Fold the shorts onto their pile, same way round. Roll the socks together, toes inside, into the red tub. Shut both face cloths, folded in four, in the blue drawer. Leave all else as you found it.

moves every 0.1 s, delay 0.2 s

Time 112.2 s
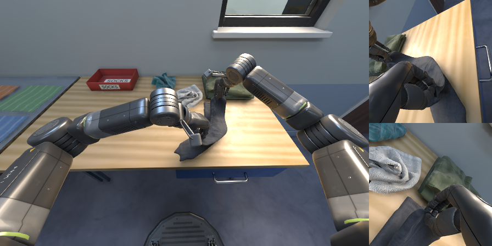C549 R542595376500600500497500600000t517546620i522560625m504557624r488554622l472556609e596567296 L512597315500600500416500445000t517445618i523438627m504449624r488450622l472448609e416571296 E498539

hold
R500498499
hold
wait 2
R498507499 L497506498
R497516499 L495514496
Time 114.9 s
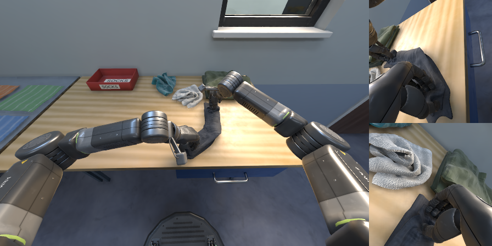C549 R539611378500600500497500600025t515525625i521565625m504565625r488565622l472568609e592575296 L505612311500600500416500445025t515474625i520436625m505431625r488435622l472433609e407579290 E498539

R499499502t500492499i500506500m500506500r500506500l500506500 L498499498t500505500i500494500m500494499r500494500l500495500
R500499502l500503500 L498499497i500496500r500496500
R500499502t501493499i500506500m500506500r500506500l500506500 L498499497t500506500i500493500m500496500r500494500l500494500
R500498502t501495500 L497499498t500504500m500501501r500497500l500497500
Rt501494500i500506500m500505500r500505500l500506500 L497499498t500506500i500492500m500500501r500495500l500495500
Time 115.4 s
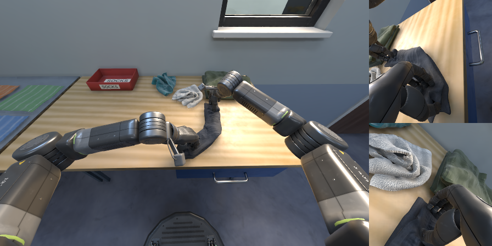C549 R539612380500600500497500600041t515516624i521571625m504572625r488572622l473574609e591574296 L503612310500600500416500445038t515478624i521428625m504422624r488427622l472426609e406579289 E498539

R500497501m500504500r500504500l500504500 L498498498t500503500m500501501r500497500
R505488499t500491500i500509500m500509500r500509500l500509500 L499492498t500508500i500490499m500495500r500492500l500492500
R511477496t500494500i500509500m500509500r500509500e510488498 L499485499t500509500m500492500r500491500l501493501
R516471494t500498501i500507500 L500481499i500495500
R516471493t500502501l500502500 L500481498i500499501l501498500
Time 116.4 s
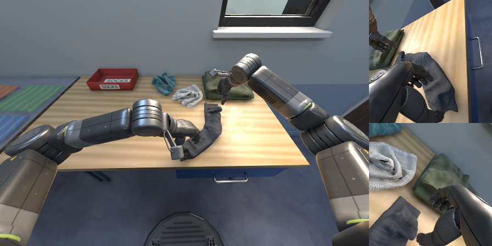C549 R548595377500600500497500600063t515508625i521586625m504586625r488586622l472588610e598567294 L502600310500600500416500445062t515492624i521415626m504414625r488414622l473412609e406573291 E498539

hold
hold
hold
L499499499
L499500499
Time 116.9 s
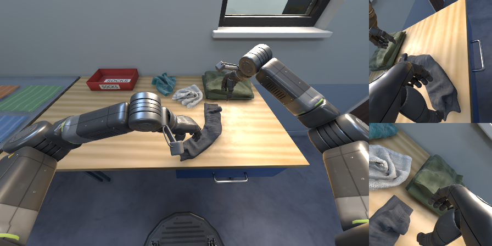C549 R551589376500600500497500600063t515508624i521586625m504586625r488586622l472588610e600564293 L503597310500600500416500445062t515492624i521415625m504414625r488414622l473412609e407571292 E498539

L500505500
L502511500
L503515500
L502515501
L502515501
L502515501
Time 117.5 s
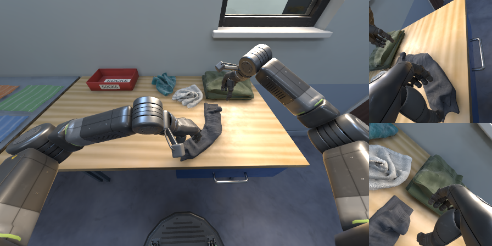C549 R551589376500600500497500600063t515508624i521586625m504586625r488586622l472588610e600564293 L503602310500600500416500445063t515492624i521415625m504414625r488414622l473412609e407574291 E498539

L502515500
L502515501
L502514501
L502514501t500497500i500503500m500503500r500503500l500503500e501505498
L502509500t501494500m500502500r500506500l500507500
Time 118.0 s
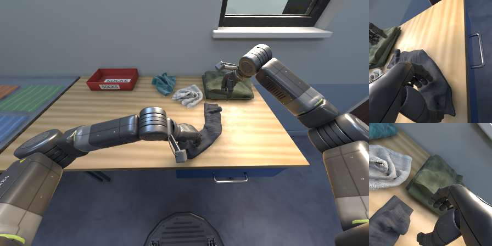C549 R551589376500600500497500600063t515508624i521586625m504586625r488586622l472588610e600564294 L504609311500600500416500445063t515492624i521415625m504414625r488414622l473412609e408578290 E498539

L502503501t500498500i500502500r500502500l500503500
L502502501t500498500i500502500m500501500r500505500l500504500
L502502501t501486499i500509500m500504500r500505500l500504500
L502502501t502472494i500515498m500507499r500506500l500505500
L502502501t503464491i499519497m500510499r500505500l500505500
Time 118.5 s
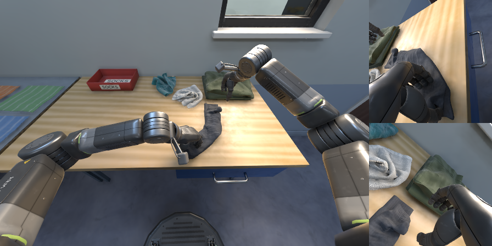C549 R551589376500600500497500600063t515508624i521586625m504586625r488586622l472588610e600564294 L506612313501600501416501445055t515488624i521419625m504418625r488418622l473417609e408579291 E498539

L502502500t502472490i499519496m500512498r500507500l500507500
L502501500t501486496m500510500r500509500l500509500
L502501500t499500501i500507499m500507500r500510500l500510500
L501501501t499505504i500504500m500503501r500508500l500508500
L501501501t499507504i501503501r500506500l500506500
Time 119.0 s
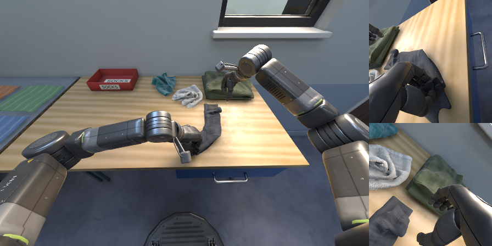C549 R551589376500600500497500600063t515508624i521586625m504586625r488586622l472588610e600564294 L508613313500600500416501445003t517453616i520437623m504433623r488429622l473427609e410580291 E498539

L502501501m500501501r500505500l500504500
L502501501t500504502r500504500l500504500
L502501500t500500501i500500501m500501501r500504500
L502501500t500493498i500503500m500502501l500503500
L502501501t501488496i500505499m500503500r500502500
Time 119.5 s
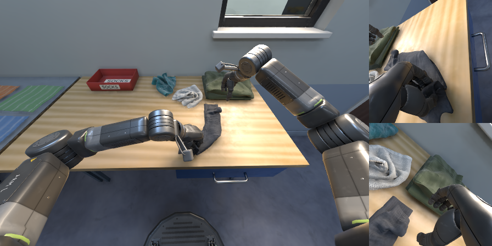C549 R551589376500600500497500600063t515508624i521586625m504586625r488586622l472588610e600564294 L509613314500600500416500445006t516461621i521442623m504438623r488438622l472437609e411580292 E498539

L502501501t502480491i499510497m500505499r500503500l500503500
L502501501t503479490i499511496m500505499
L503501501t503477489i499513495m500505499r500502500l500502500
L503501501t503477489i499514495m500505499r500502500l500502500
L502501501t503476488i499515494r500502500l500502500
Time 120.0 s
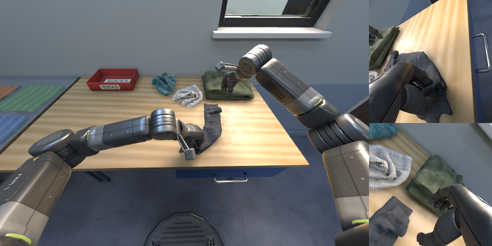C549 R551589376500600500497500600063t515508624i521586625m504586625r488586622l472588610e600564294 L510613315500600500416500445000t516458621i521443624m504443623r488443622l472441609e413580293 E498539

L502501501i499516494m500505499r500503500l500503500
Lt504475487i500517493m500505498
hold
Li500518493m500505498r500501500l500501500
Lr500501500l500501500
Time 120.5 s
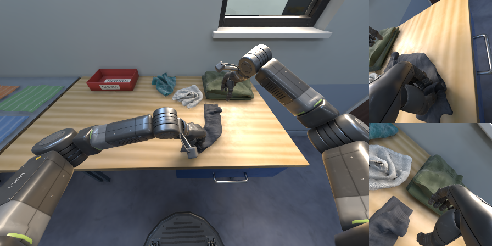C549 R551589376500600500497500600063t515508624i521586625m504586625r488586622l472588610e600564294 L512612316500600500416500445000t515458621i520443624m504446623r488446622l472444609e414579293 E498539

R500498499 Lt504474487m501506498
Lr500501500l500501500
Li500519492r500501500l500501500
Lt504473486m500506497r500502500
Li498519492l500501500
Li493516493m500507497l500501500
L500500498498500502500t502474486
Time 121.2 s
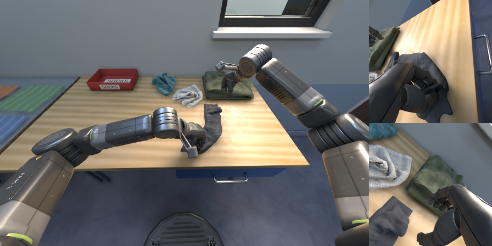C549 R551589376500600500497500600063t515508624i521586625m504586625r488586622l472588610e600564294 L512612316500600500416500445000t517456622i528446624m504446624r488449622l472446609e414579293 E498539

L501496499496500506500i493516493l500501500
L501493501494500510500
L502491501493500511500i496518492
L502490501493500510500
L502489501494500510500
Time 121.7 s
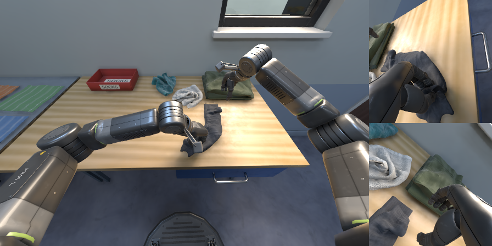C549 R551589376500600500497500600063t515508624i521586625m504586625r488586622l472588610e600564293 L512610316489599492417487446000t514455621i523445625m504445625r488449622l472448609e420575297 E498539

L502489501494500510500t504475487i491515493m500509496r500501500
L503490500494500510500i491514494
L502492500495500508500i493516493l500501500
Lt507476487i498520491m502511495
L499498499499500501500r500501500
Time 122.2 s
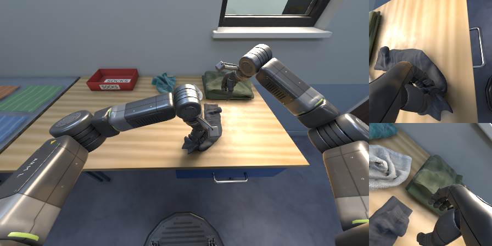C549 R551589376500600500497500600063t515508624i521586625m504586625r488586622l472588610e600564293 L513606316474595483421468448000t512453621i522445625m503444625r488450622l472448609e429569300 E498539

Lt507475487
hold
hold
R513498495501501500500 L500498500499499502500
R527497491502502500500 L500498501497498504500l500501500
R536496489503502500500 L502497501497498505500
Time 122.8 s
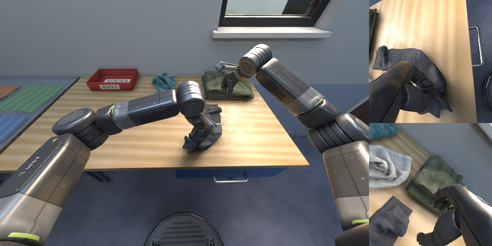C549 R551589376500600500497500600063t515508624i521586625m504586625r488586622l472588610e600564293 L513606316472594481421466448000t510453621i519444626m503443626r488451622l472449609e431567301 E498539

R535496489503502500500e525498480 L502498501497498505500
R533497489502502500500 L503498501497498505500
R532496489502502500500 L502498502497497505500
R531497488502502500500 L503498503497497504500
R530496488503503500500 L503499503496497504500
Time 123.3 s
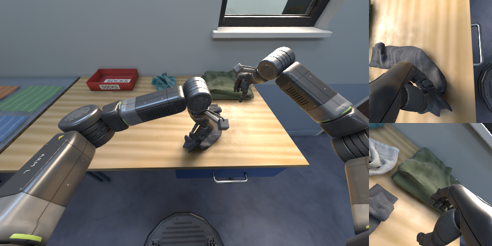C549 R567588372500600504500496600063t515508624i521586625m504586625r488586622l472588610e611564284 L513605317465590475426457448000t510453621i519444626m503443626r488450622l472450609e436565302 E498539

R529497488 L504499503496498505500
R528497488502502500500 L503499503497498505500
R528497488503502500500 L504500503497499506500e517490501
R527497488503503500500 L505501504496500507500e520486501
R526496488503503500500 L506501505496501507500e524486500
